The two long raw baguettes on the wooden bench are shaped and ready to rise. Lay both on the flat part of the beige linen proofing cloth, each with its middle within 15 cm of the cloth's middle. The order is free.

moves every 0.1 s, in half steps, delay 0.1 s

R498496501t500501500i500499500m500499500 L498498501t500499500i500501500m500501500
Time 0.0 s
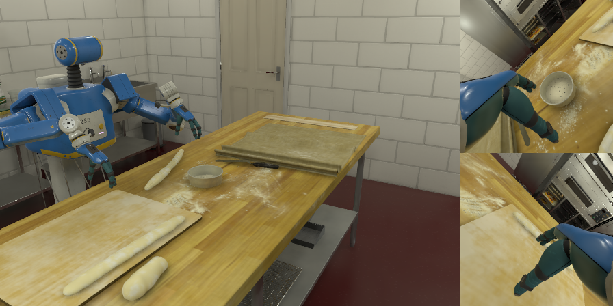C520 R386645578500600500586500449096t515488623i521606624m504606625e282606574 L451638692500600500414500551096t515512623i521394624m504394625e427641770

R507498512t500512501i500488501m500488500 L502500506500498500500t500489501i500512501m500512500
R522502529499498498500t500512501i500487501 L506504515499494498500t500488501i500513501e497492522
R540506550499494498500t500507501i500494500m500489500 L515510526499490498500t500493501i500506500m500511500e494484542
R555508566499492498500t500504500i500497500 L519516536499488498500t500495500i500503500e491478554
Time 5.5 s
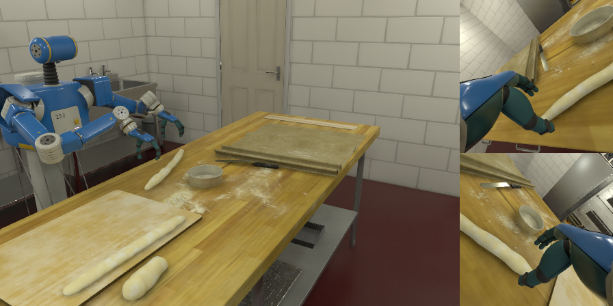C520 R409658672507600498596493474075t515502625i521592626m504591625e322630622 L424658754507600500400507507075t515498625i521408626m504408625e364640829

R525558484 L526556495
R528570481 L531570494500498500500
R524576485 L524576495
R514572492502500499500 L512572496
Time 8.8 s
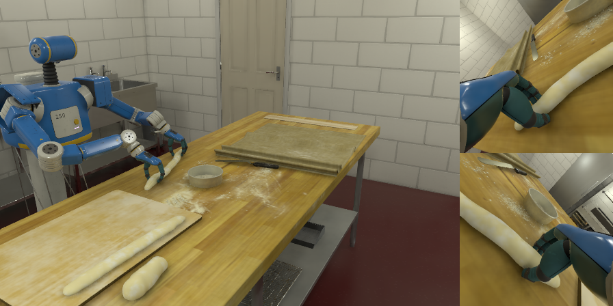C520 R415683668507600498596493474036t515514625i521567626m504565626e320640626 L430683753507600500400507506031t515482624i521435626m504437626e359650826

Rt500508499i500492499m500494499 Lt500494500i500508499m500506500
Rt500509499i500491499m500493499 Lt500493500m500506500
Rt500504500i500491499m500492499 Lt500492499i500507499m500506499
Ri500497499 L497502500t500491499i500508499m500507499
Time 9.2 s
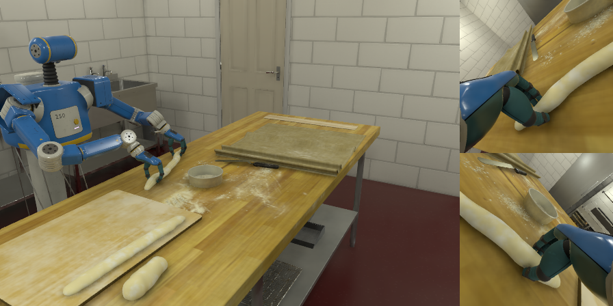C520 R415683668507600498596493474030t515516625i521562626m504561626e319640626 L430683753507600500400507506024t515480625i521441626m504442626e359650826

Rt501506499i500495498m500497498 Lt500496499i500508499m500507499
Rt501511499i500492498m500496498 Lt500495499i500504499m500502499
Rt501515498i499489497m500495497 L497502500t501490499i499506498m500503499
Rt501516498 Lt501485498i499508497m500504498
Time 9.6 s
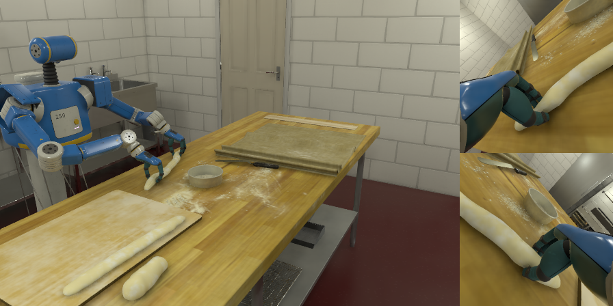C520 R415683668507600498596493474027t515516625i522559626m504559626e319640626 L431683753507600500400507506020t515479625i522444626m504445626e359650826

Ri499491497 Lt501483497i499510497m500505498
Rt501514498m501495499 Lt501484497m500505498
Li499509497m500505498
R498498501i500492498 L498498497t501486497i499509497
R499488506t501513498m500495498 L496488495i499509497m501505498
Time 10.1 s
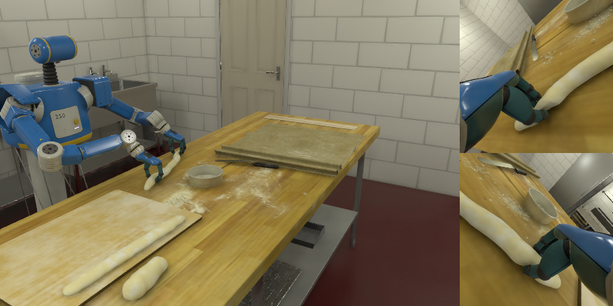C520 R415683668507600498596493474020t515521624i521556625m504557626e319640626 L430684753507600500400507506013t515474625i521446626m504447625e359650826

R501476512t501513498i500491498m500494498 L496476488
R503458518t501513498i499491497 L494458482i499509497
R503442520i499491497m500494498 L494444475499502498500t501486497e530484487
R503424520499498498500t501514497i499491497m500494498 L496424468500506497500m500505499
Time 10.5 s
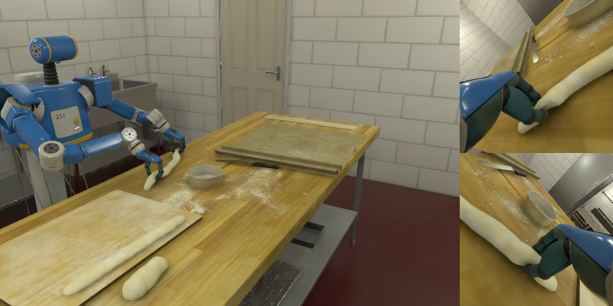C520 R416680670507600498596493474017t515523625i521554626m504556626e321639627 L430680751507600500400507506011t515473625i521447626m505448625e360650825

R506412518499496496500m500494498 L499412458500508497500i500509497
R511400512498494494500i499491497m500494498 L504400449499514496500m500506498
R512394506500494493500m500494498 L510394443498518494500t501486497i500510497
R513392500498492494500e521444494 L511392442498520491500i499510496
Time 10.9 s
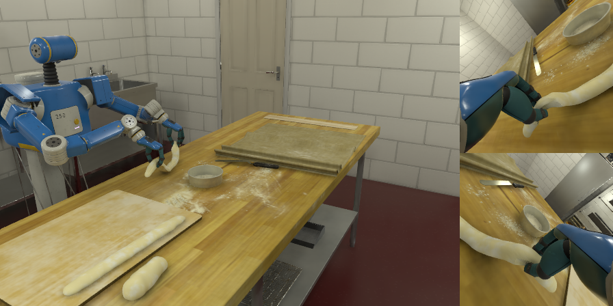C520 R418665674509600498597491476015t515524624i521553626m504554626e325632627 L431665744509600499401509512009t515472625i521448626m504449626e370645820

R512392499500492493500i500491497m501494498e518444494 L511392442498520491500
R513390498498492491500t501513498e518444497 L511392442497520492500t501485496i498510496m500506497
R514392495498494491500e514450499 L514392439497522492500m500506498
R518400487498496491500t501514497i499491496m500494497e517448502 L520400433497522492500
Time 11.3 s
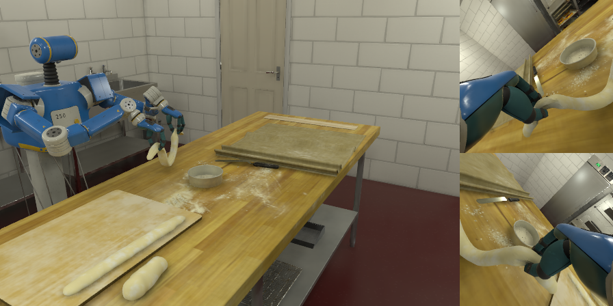C520 R421644674514599497597486482014t515524624i521552626m504553626e328622626 L434644732514599497404514525008t515472625i521449626m504449626e382638811

R521410472500498493500t501515497i499490497 L529412426497522492500
R526426455498502494500m500494497 L539426416498522494500
R530440440499506496500m500494498 L549440408498522494500
R533456428499510496500m500493498 L555454404496522495500
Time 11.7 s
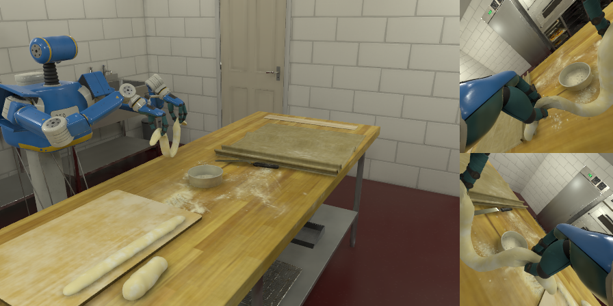C520 R426627669519598496597481483012t515525625i522552626m504553626e331613626 L440627718517598493410518539007t516472625i521449626m504450626e392630798

R533466418499512496500 L560468403496522495500
R535470414499514496500t501515496i498491496 L563474403496520495500
R535472414499514496500m501494497 L563474403496520495500
R535474414499514496500t502516497 L564474405496520495500
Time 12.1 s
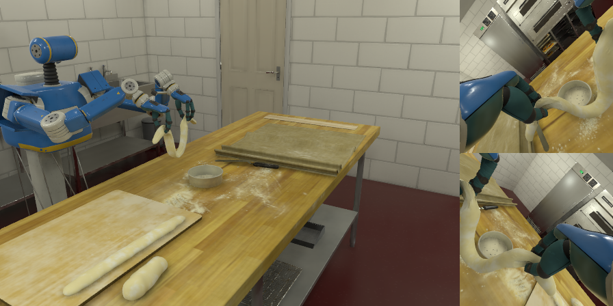C520 R434620654520598494595479476011t514525625i521550625m503551626e331608625 L453620699518598489417521551007t516471625i521449626m504450626e399625782

R533474420499512496500 L559476408498520497500
R527476430499512496500 L553480420498516497500
R519480446499510496500i500493498 L539482438498512497500
R508488471 L520488467
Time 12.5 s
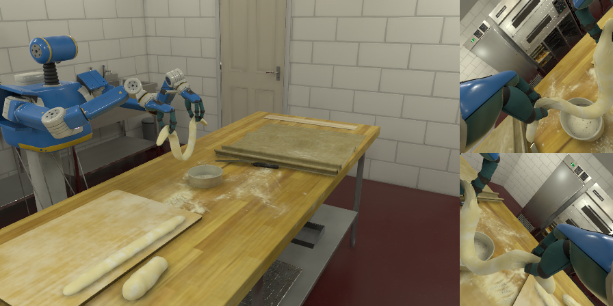C520 R441616638522597493592477468010t514524625i520547624m504550626e332604627 L465616681517597486424522561006t516471625i521450626m504450626e401617765

R500492493t502517496m500495498 L504492489498502497500
L497496502
hold
Rm501494497
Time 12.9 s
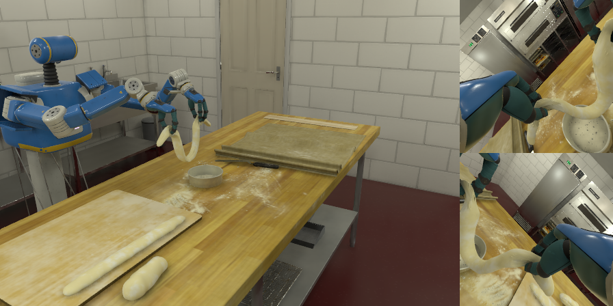C520 R443615634523597492591476466009t515526625i521550625m503550626e333603627 L468615677518597485426524563006t516471625i521450626m504450626e401615760

hold
hold
R494496499
hold
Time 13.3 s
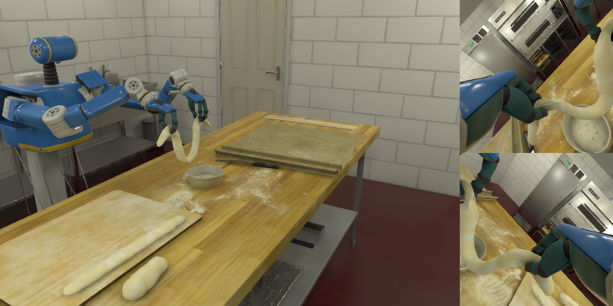C520 R443616634523597492591476466008t515526625i521549625m504550626e333603627 L468616677518597484426524563006t516471625i521450625m504450626e401615761

hold
hold
R494494499
B500503500
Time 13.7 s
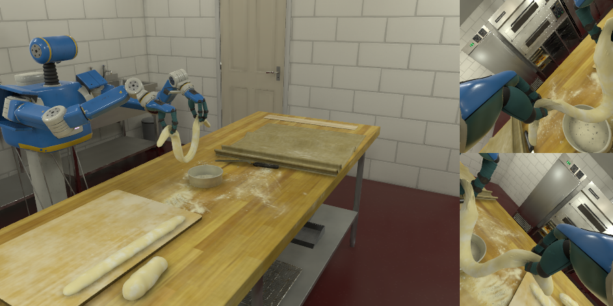C520 R443616634523597492591476466008t515526625i521549625m504550626e333603627 L468616677518597484426524563005t516471625i521450625m504450626e401615761

B501509500
B502515500
B503521500
R502496513498500501500 B504527500
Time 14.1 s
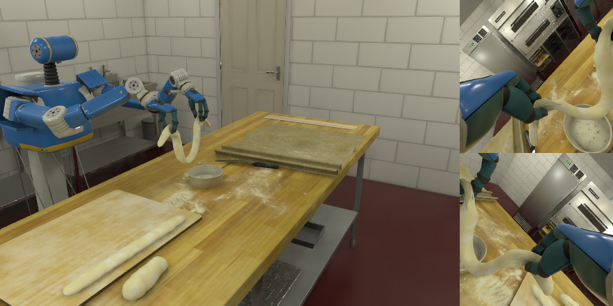C520 R444615635523597492591476466008t515527625i521549625m504550626e334603630 L469615678519597485426524563005t516470625i521450625m504450626e403615763

B505533500
B505538500
B505543500
R498494504 B506548500
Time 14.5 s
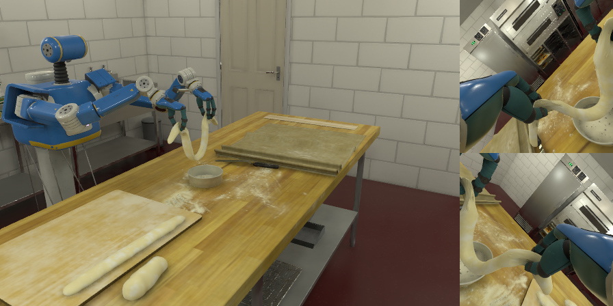C520 R453616646523597491591476466007t515527625i521549625m504550626e343603640 L478616689519597484426524563005t516470625i521450625m504450626e411615773

B507552500
B508557500
B508561500
B509566500
